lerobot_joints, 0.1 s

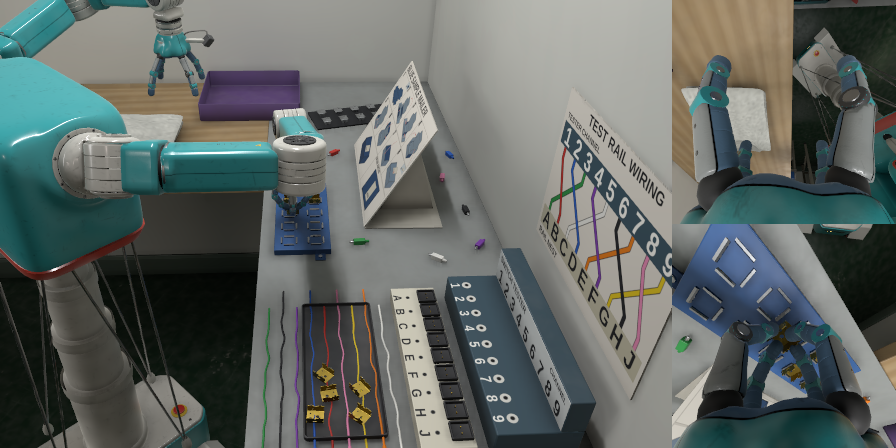R joints 72 61 -77 103 87 -79 7, 457 -266 57, -1 0 -100, 64 77 -1, 22, tips 0 -17 123, 11 0 120, 0 18 123, -11 0 120. L joints 101 43 -68 99 -72 98 -11, 410 88 276, 0 0 -100, 0 -100 0, 126, tips 0 73 123, 73 0 123, 0 -73 123, -73 0 123. Torso joints 491. Base. Camera -362 -1168 870, 60 55 -58, 69 -73 2
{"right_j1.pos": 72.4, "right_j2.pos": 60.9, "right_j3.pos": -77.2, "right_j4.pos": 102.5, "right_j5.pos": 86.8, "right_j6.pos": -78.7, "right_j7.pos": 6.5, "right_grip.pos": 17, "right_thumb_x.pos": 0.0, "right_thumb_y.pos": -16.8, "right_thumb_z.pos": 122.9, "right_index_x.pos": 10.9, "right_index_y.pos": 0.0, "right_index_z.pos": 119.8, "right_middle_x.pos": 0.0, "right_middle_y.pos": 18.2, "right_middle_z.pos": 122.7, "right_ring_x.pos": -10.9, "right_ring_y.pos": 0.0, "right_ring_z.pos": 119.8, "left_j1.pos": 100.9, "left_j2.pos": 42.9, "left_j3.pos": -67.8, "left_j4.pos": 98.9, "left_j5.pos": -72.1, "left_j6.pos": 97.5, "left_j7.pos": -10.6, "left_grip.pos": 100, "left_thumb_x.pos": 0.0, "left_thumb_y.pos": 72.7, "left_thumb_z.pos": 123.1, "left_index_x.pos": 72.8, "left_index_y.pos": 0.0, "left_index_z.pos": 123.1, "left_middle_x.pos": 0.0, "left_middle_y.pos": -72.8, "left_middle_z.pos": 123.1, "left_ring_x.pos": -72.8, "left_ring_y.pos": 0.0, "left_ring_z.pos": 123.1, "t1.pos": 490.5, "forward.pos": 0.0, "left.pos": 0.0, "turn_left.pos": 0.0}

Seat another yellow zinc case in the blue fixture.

{"right_j1.pos": 72.9, "right_j2.pos": 55.9, "right_j3.pos": -77.3, "right_j4.pos": 98.5, "right_j5.pos": 86.0, "right_j6.pos": -79.2, "right_j7.pos": 10.9, "right_grip.pos": 6, "right_thumb_x.pos": 0.0, "right_thumb_y.pos": -10.2, "right_thumb_z.pos": 120.1, "right_index_x.pos": 10.9, "right_index_y.pos": 0.0, "right_index_z.pos": 119.1, "right_middle_x.pos": 0.0, "right_middle_y.pos": 10.2, "right_middle_z.pos": 118.9, "right_ring_x.pos": -10.9, "right_ring_y.pos": 0.0, "right_ring_z.pos": 119.1, "left_j1.pos": 100.9, "left_j2.pos": 42.8, "left_j3.pos": -67.8, "left_j4.pos": 98.9, "left_j5.pos": -72.1, "left_j6.pos": 97.5, "left_j7.pos": -10.6, "left_grip.pos": 100, "left_thumb_x.pos": 0.0, "left_thumb_y.pos": 72.7, "left_thumb_z.pos": 123.1, "left_index_x.pos": 72.8, "left_index_y.pos": 0.0, "left_index_z.pos": 123.1, "left_middle_x.pos": 0.0, "left_middle_y.pos": -72.8, "left_middle_z.pos": 123.1, "left_ring_x.pos": -72.8, "left_ring_y.pos": 0.0, "left_ring_z.pos": 123.1, "t1.pos": 490.5, "forward.pos": 0.0, "left.pos": -0.1, "turn_left.pos": 0.0}
